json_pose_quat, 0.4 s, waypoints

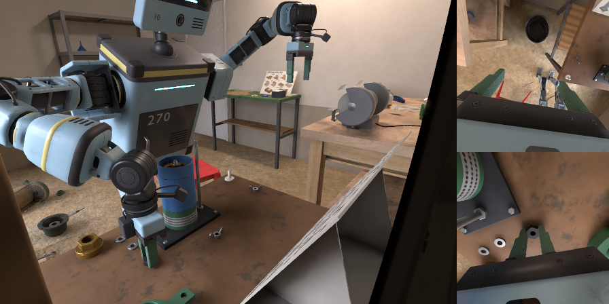R 492 -350 16, 1 0 -100, 99 -13 1, 24. L 455 335 349, 0 0 -100, 0 -100 0, 110. Base. Camera 935 -555 422, -65 68 -34, 73 68 -2
{"right": {"position": [0.492, -0.350, 0.016], "rotation": [0.005, 0.751, 0.660, 0.004], "gripper": 0.024}, "left": {"position": [0.455, 0.335, 0.349], "rotation": [0.000, 1.000, 0.000, 0.000], "gripper": 0.110}, "base": [0.000, 0.000, 0.000]}

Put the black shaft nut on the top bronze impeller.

{"right": {"position": [0.490, -0.345, 0.095], "rotation": [0.004, 0.619, 0.785, 0.002], "gripper": 0.013}}
